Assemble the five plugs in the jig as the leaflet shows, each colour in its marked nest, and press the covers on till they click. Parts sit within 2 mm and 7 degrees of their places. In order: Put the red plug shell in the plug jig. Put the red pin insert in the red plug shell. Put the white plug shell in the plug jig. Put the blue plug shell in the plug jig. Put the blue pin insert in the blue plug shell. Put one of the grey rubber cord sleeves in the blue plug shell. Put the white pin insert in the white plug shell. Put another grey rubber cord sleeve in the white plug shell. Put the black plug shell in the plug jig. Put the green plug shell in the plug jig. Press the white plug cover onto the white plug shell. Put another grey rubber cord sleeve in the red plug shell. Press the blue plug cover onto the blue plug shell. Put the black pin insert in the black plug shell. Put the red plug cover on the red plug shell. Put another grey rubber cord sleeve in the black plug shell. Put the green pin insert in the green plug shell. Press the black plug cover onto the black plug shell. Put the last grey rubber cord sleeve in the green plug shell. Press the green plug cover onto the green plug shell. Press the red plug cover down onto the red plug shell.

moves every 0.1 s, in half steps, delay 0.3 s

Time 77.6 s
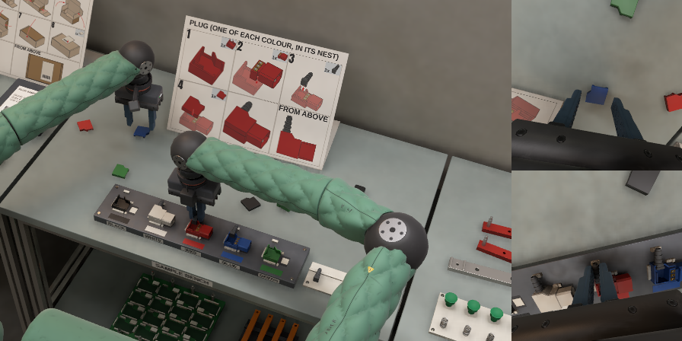C546 R483870568506600499593494465010e579795491 L444869642500600500403500524049e352828555

hold
R501496499500500500514 L503512497
R501496499500500500510 L503528497
L501534499
L501528499500500500474
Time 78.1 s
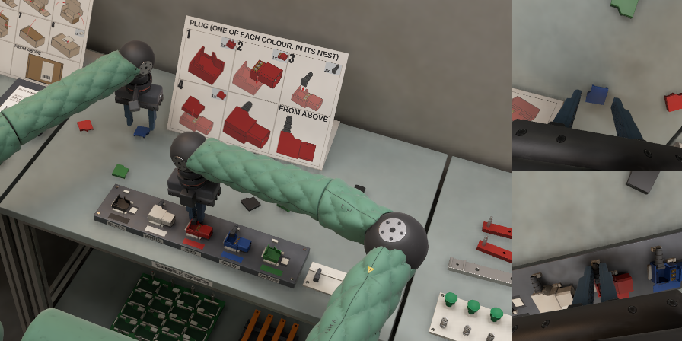C546 R483871568506600499593494465010e579795491 L444869642500600500403500524049e352828555

R501498496 L501516499
hold
hold
R501494499e495506506
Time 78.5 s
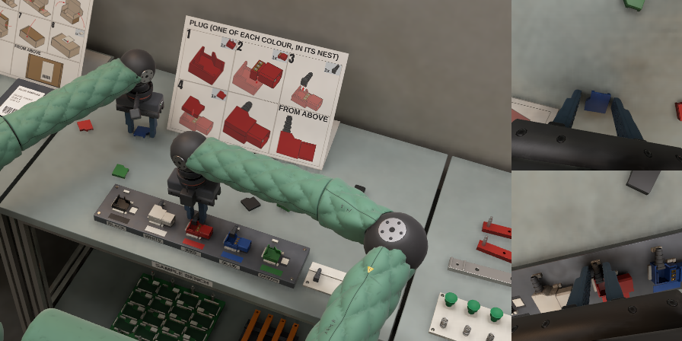C546 R483871568506600499593494465020e578795491 L444876643500600500403500524049e352831555

R501480499e493500505
R501462499500496500500e493492502
R510440501500482500500e501492496
R526428504499464501500e507492493 L501492496
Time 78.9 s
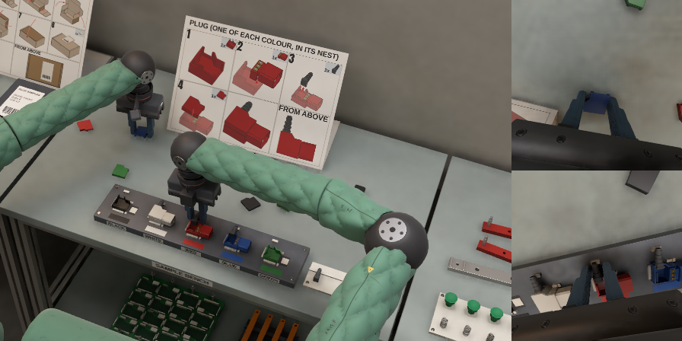C546 R483870568506600499593494465020e579795490 L444877643500600500403500524035e352831555

R550436512499446501500e523504486 L501480496
R571454520501434501500e535520485 L504464496500498500500
R581476523501428501500e540532485 L512444484500490500500
R587484526499426501520e539538486 L523428467500480500500
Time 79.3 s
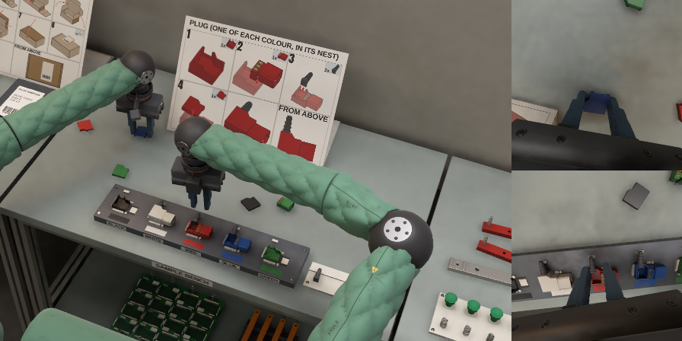C546 R486858569505600500598495483020e580791488 L444876642500600500403500524035e352831555

R587494526499426501500e538540488 L540432442500470500500e514476502
R587498526500426500500e535542488 L555446420500464500500e513480503
R585498525500426500500e531540490 L565464405499460501500e514490505
R586500523500426500500e528540490 L569476401499460501500e517498507
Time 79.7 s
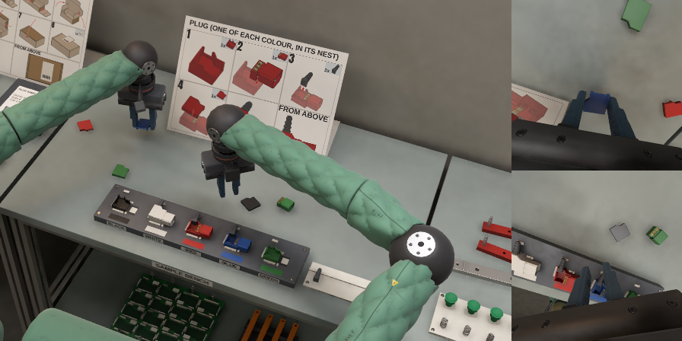C546 R503854574503600502594496533020e589794482 L447865638500600500401500514035e352827555

R585500525500428500500e525536490 L570482402500460500500e525500508
R587500526500426500500e521536492 L570486399499460499500e526500510
R585500525500426500500e518534495 L569486401499460499500
R586500523499426499500e514534499 L570486399499458499500
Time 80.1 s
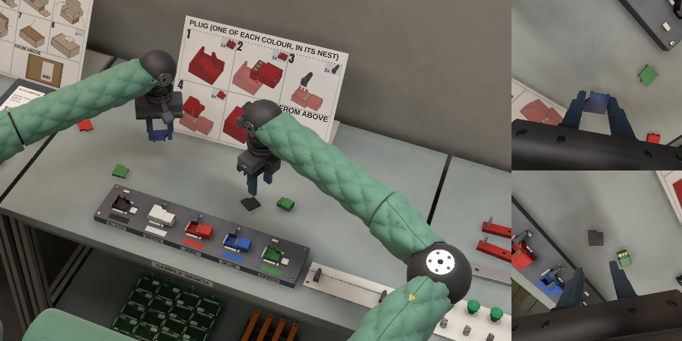C546 R521854579501600503564497577040e598801478 L460859619500600501401500486035e352823554

R586500523499426499500e511532499 L572486401499458499500
R586500523500426500500e508526499 L572486401497460500500
R588500524500426500500 L569486401499460501500
R588498524500426500500 L570486399500460500500
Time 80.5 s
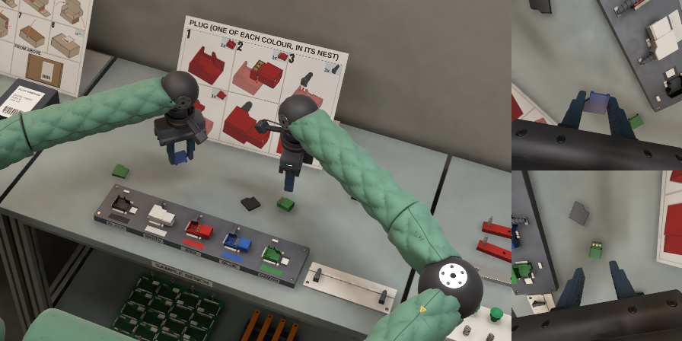C546 R539854584500600502516498599040e603806474 L474856599500600501410500457035e355821555

R588500524500426497500 L570486399500460500500
R585504525500426497500e496522510 L570490402499460499500e562490512
R585510525500426497500e494520513 L569494401499458499500e563488510
R579518522501428499500e492524515 L566504404500460500500e564494512
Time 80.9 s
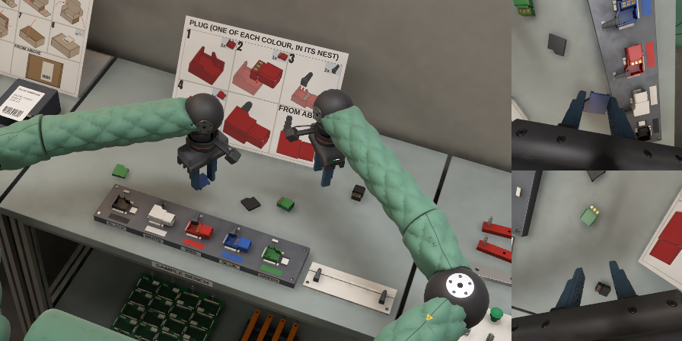C546 R558855590499600501464499593040e606810472 L488854578500600501426500433035e363818557

R569532518501430499500e492534515 L557522417500464500500e559506512
R556544515501438499500e494540516 L544538435499470499500
R532548509500456497500e491536516 L523544462499480499500
R512538505501476499500e491528516 L509540481500490500500
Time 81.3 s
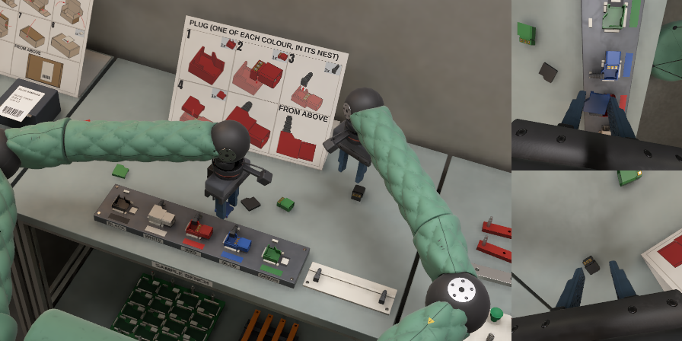C546 R575859594499600500422499562040e607813471 L502854558500600501448500414035e375814559

R500518500501490499500 L500526494500496500500
R500504497 L497512497
R498498496500500500500
R499496499
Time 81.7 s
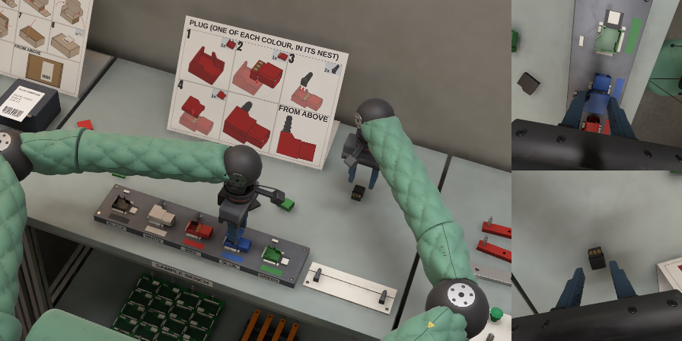C546 R582868597500600500408500538040e608818472 L507863551500600500460500409035e381817560

hold
hold
hold
hold
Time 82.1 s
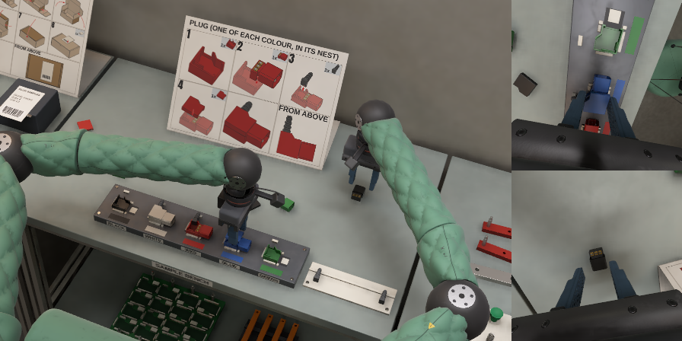C546 R582868596500600500407500538040e608819472 L507865551500600500460500408035e381818560

R496496499
R493496499 L494498500
hold
L496498499
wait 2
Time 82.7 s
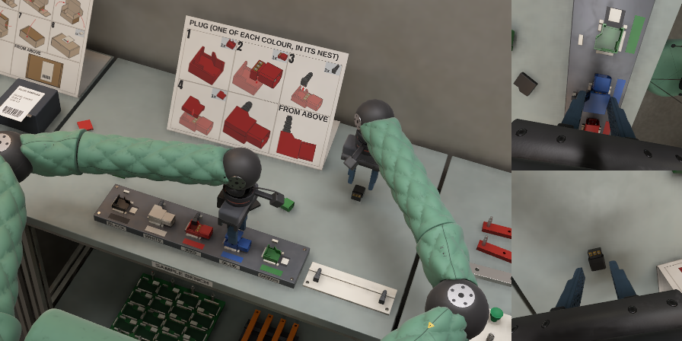C546 R581868596500600500407500538040e608819472 L506865551500600500460500408035e381818560

R499496499 L497502497500498500500
L496508496500496500500
L496510496
L497508497
L499506499
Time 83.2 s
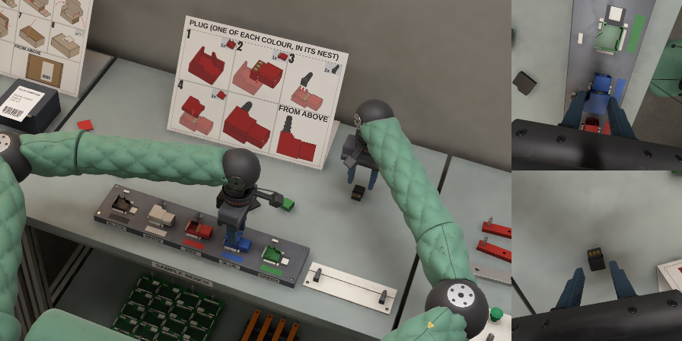C546 R581868597500600500407500538040e608819472 L506865551500600500461500408035e381818560

L499506499
L500506500
L500508500
L500512497
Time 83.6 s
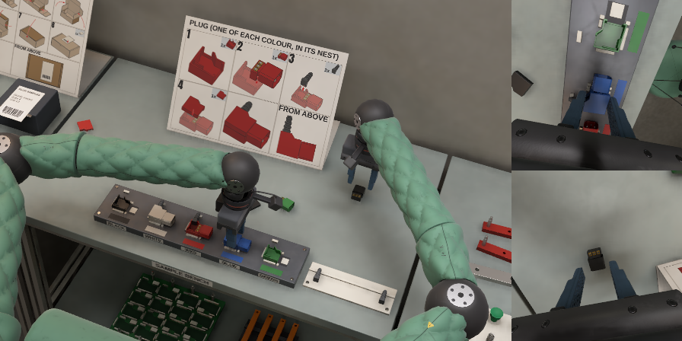C546 R581868597500600500407500538040e608819472 L506867551500600500461500408035e380819560

L500516497
L499514499
hold
hold
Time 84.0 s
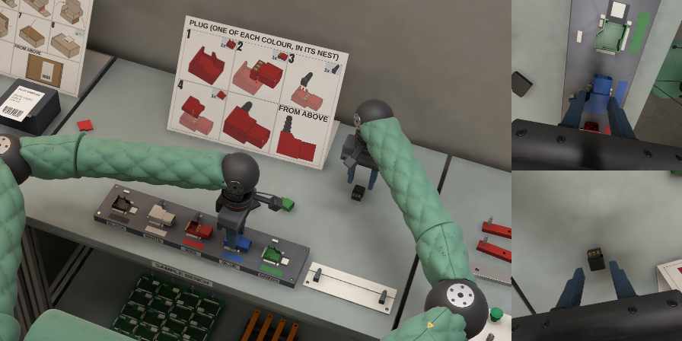C546 R581868596500600500407500538040e608819472 L506868551500600500461500408035e380820560

hold
R497512500 L499504499499500499514
R497528500 L499498499499500499509
R499534499
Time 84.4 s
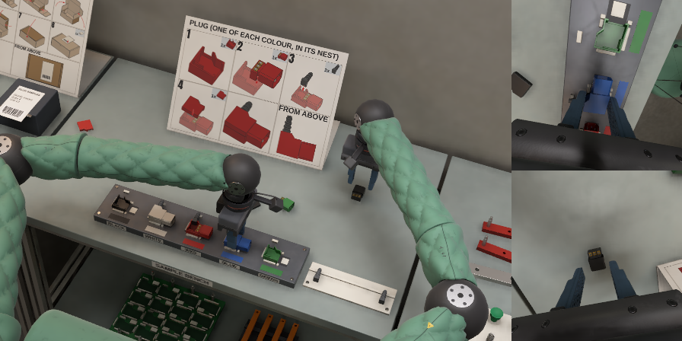C546 R581868596500600500407500538040e608819472 L506868551499600501461500408035e381820560

R499526499500500500474
R497514497 L498494496
L498494496
hold
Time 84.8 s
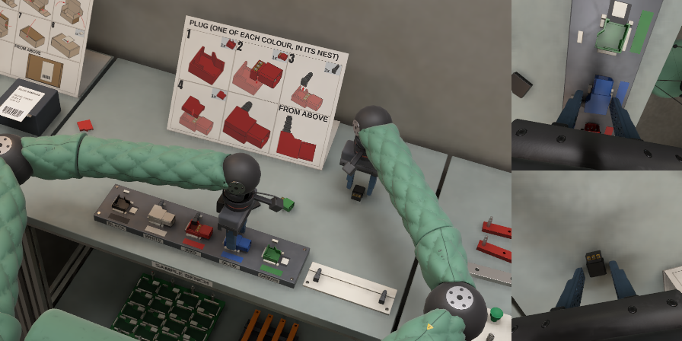C546 R581874597500600500407500538040e608822472 L506869551499600500461500408044e381820560

hold
hold
L499494499
L499482499
L497464500
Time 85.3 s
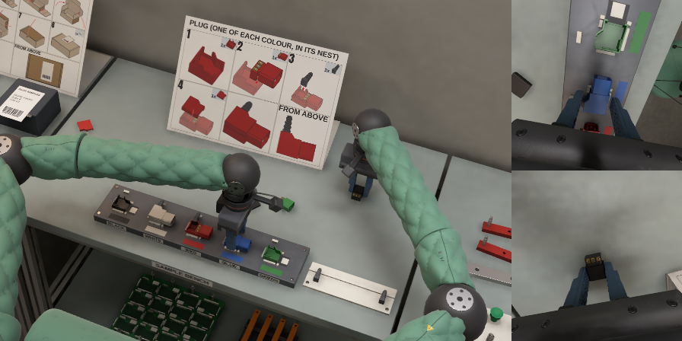C546 R581876597500600500407500538026e609823472 L506868551499600500461500408044e381820560

L486440509500496500500
R500492497 L472426523500494500500e480470493
R499478499e485496514 L446436546500488500500
R493460496500502500500 L422456567500484500500
